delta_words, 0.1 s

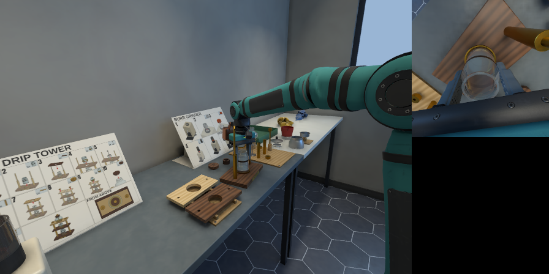R 148 354 811, 1 100 -1, -93 0 -38, 56. Camera 443, -2 29 96, 100 6 0

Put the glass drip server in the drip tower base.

R down 12 tipaway 0 close 9
